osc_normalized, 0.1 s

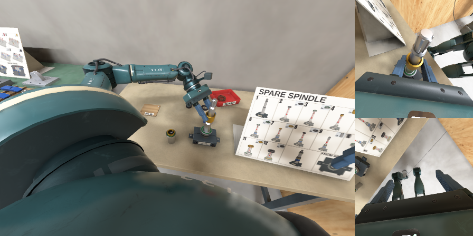R 387 -155 274, 0 0 -100, 0 -100 0, 110. L 420 217 160, -6 -79 -61, -100 8 0, 39. Base. Head 46 46. Camera 85 58 505, 48 50 -72, 72 -69 0

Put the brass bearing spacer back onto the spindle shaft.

[0.000, 0.000, 0.000, 0.000, 0.000, 0.000, -1.00, -0.001, 0.001, -0.028, 0.000, 0.000, 0.000, 1.00, 0.000, 0.000, 0.000, 0.000, 0.000]
